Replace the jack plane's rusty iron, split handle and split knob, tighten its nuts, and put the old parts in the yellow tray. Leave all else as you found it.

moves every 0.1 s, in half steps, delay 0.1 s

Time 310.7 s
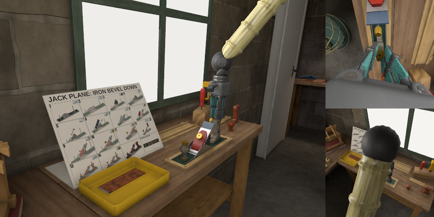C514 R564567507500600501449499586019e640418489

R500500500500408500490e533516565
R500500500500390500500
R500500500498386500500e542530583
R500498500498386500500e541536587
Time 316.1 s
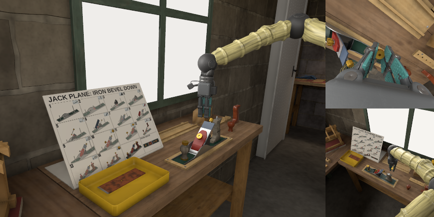C514 R551573519501600500544500590019e660468546

R482596521500510502500e466542495
R495580510e476536498
R500556502e486522499
R500534500e492514499
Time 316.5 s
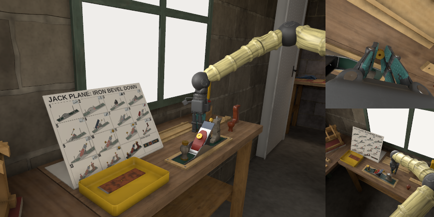C514 R547593523501600499550500587019e651478545

R502518498
R502512498
R500506498
R500502498
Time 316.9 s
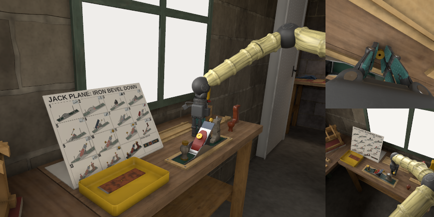C514 R547597523500600499549500587019e650480545

hold
hold
R500502498500500500515
hold
hold
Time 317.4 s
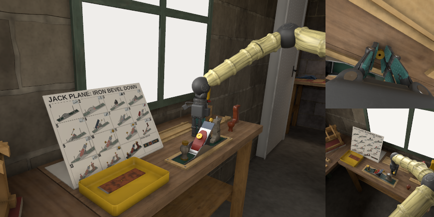C514 R547597523500600500549500587021e650480545

hold
hold
hold
R502490500
R502478500500500500489
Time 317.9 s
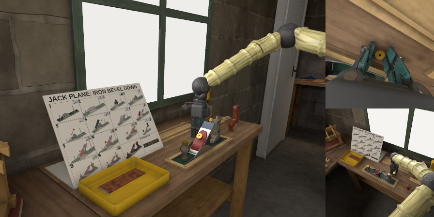C514 R547597523500600500549500587034e649480545

R500452498504500502500
R502430494508502505500e524464502
R507406487519508514500e538442501
R516396479530514522500e545420493
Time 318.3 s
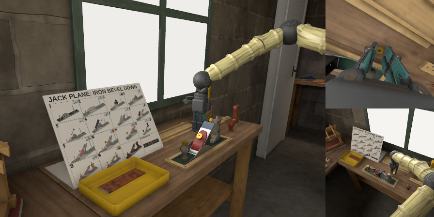C514 R547588523498600502550499587023e653475545

R524400470538518531500e543410485
R531416460541522535500e532414476
R536434455543524539500e516426471
R538450453543524541500e497440466
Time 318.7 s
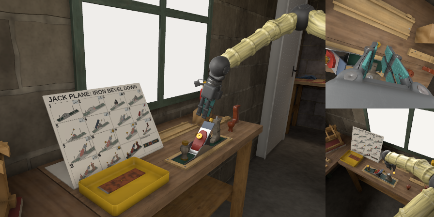C514 R552567517478593529562490578023e662457543

R538464453541522543500e479456464
R536472453539518545500e461474463
R536482453541514545500e439486457
R536490455541512545500e416496447
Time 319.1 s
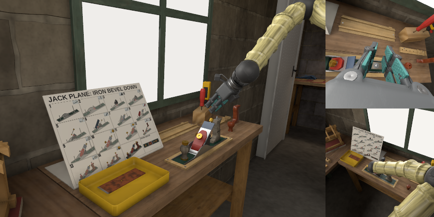C514 R562558506456565561578494563023e656447534

R533498458541508541500e401508438
R529506462541506535500e389520429
R522512472538502529500e390516417
R514516481530500522500e399506408
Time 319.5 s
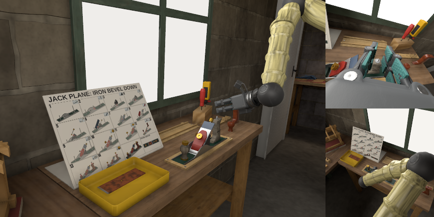C514 R568557499446534577581500558023e641448524

R507516489525500516500e413502407
R504516494521502512500e426506416
R502516500515502509500e441510431
R498514502511502507500e458510453
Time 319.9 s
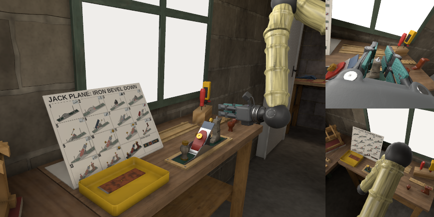C514 R570561496442512581581500558023e623449505

Re478508474
R500502500
hold
hold
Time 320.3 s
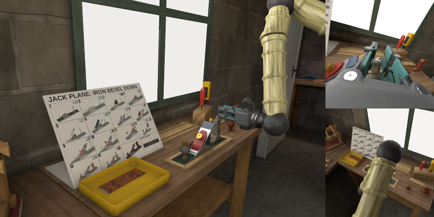C514 R570562496442506582582500558023e617450499

R495504510e492492479
R490508521e485484459
R484510529502500502500e482484452
R483514533e479490454
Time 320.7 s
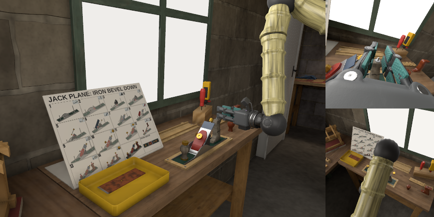C514 R569563499442506581582500558023e615449494

R488514527500500500500e483494463
R495514514e484498469
R498510502e486500471
R500508498e488496475
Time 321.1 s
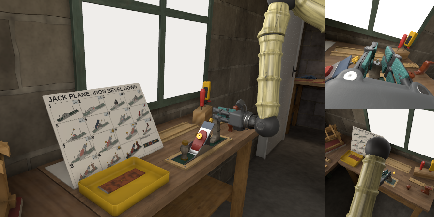C514 R566567505442505581581500558023e611448484

Re493498483
hold
hold
R500500500500500498486
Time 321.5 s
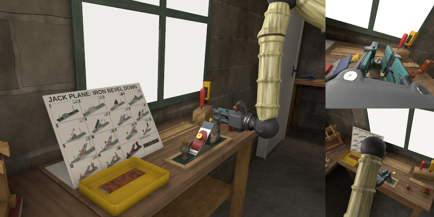C514 R566567504442504581581500558023e610448482

hold
hold
hold
hold
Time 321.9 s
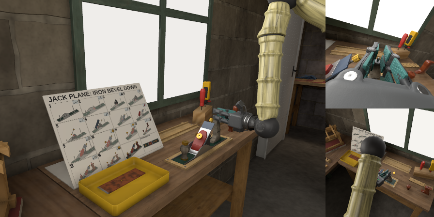C514 R566567504442505581581500558015e610447482

hold
R500492500e501488488
R500480500e502474472
R500468498e505462456
R500462496e513460465
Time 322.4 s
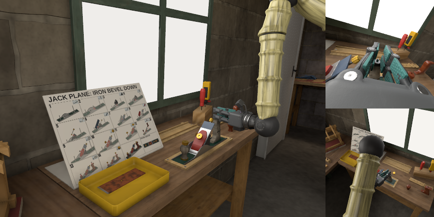C514 R566566505442505581581499558015e610445479

R495460492
R485462483
R467468461500498500500
R449476438500496500500e499486464
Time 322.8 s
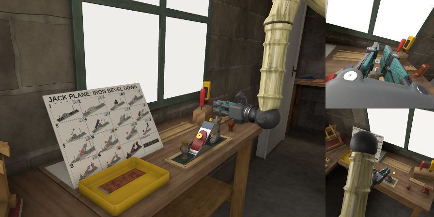C514 R564557503442505581581500558015e613437473

R432488416500496500500e485502457
R423500410500494500500e472514446
R419512405500494500500e464526441
R419520403500494500500e464534441
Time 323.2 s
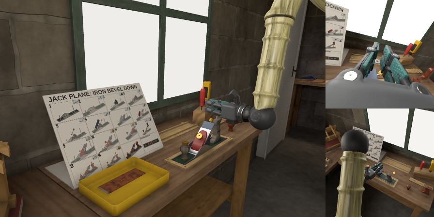C514 R551555486440505580580499560015e610436463

R423528406500494500500e462542443
R428532414500494500500e464544447
R443534431e467544457
R458534449500496500500e474540468
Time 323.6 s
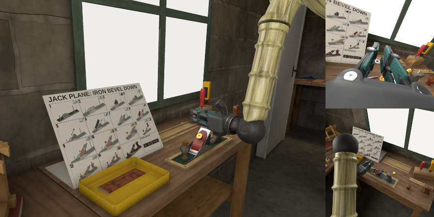C514 R533561464437505578578499563015e601448448

R472528468
R483522481500496500500
R491520487
R495520492
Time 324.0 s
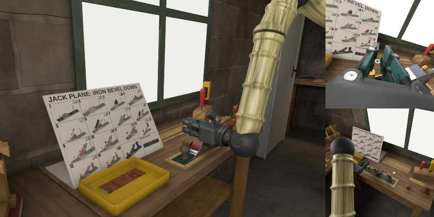C514 R527566458436505577577499564015e598452444

R496514496
hold
hold
hold
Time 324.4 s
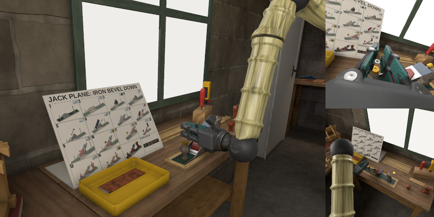C514 R526570457435505576576499565015e597455443

hold
hold
R502500502
hold
R500500500
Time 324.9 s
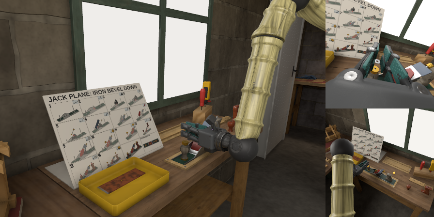C514 R526570457435505576576499565015e597455443

hold
hold
R500510500e495510508
R502522500498500502500
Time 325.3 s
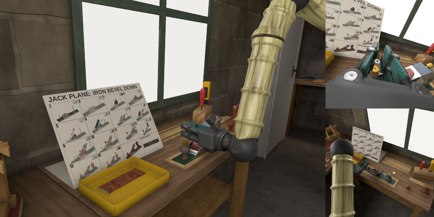C514 R526570457435505576576499565015e597455443

R502526500
R500522498
R500516496
R500512498
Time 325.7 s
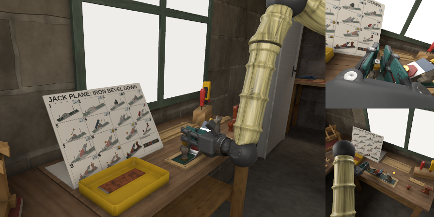C514 R527575457435505576576500565015e594460443

hold
R500502500500500500510
R500502500500500498507
hold
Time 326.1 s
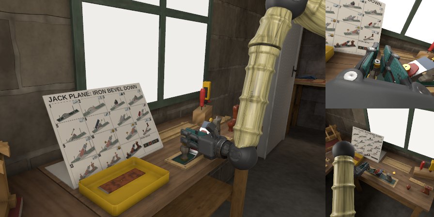C514 R527576457435505576576501565017e594461443

R502502502
hold
hold
R502492498
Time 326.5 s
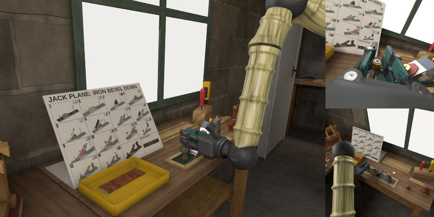C514 R527576457435505576576500565022e594461443

R504482496500500500537e508484507
R508476495
R514476499
R530480506502500498500
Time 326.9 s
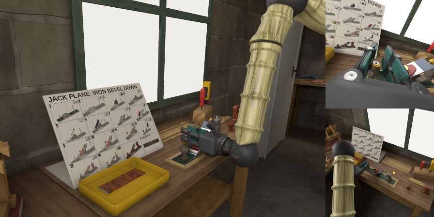C514 R528573456435505576576500565022e595458443

R547484516504498494500e513474509
R570492530507498492500e513476515
R587498543509498493500e511480517
R598508554509498491500e507488519
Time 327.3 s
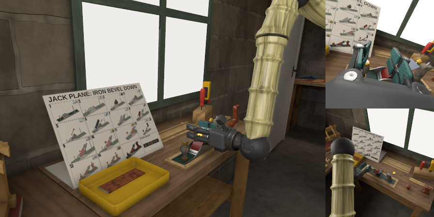C514 R540570461434505575575494566059e599451446

R602514560509498491500e504498522
R601520568509498493500
R597524574509496493500e491516483
R582526575506496494500e486526479
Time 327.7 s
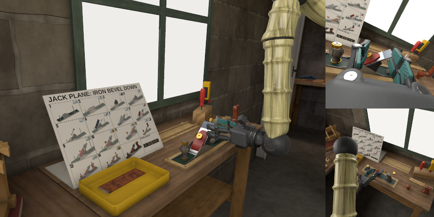C514 R559573473433505574573486567059e599451449

R567528569506498498500e479536480
R547528560e478538472
R526524548500500500500e485532485
R511518537
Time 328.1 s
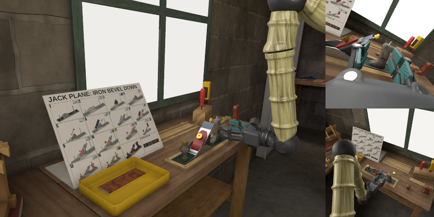C514 R574579489430504572570482569059e595459444

R506516531
R500514526
R496512522
R495506510
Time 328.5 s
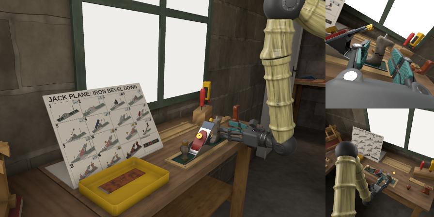C514 R575582495431504572570482569059e594462446

R500502502
hold
hold
R494504506500500500492
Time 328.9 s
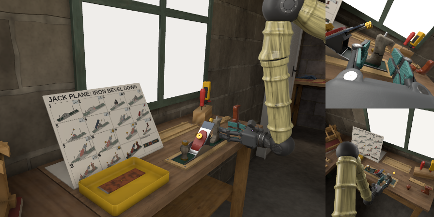C514 R575583497431504572570482569059e593463447

R487508513
R482512521498500500500e499508518
R478514526e498508520
R478510526e501506518
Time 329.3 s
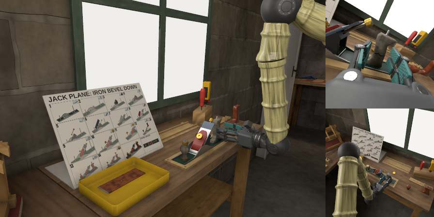C514 R571586501431504572571483569051e593465450

R478506520
R483500517
R487498515
R493500510
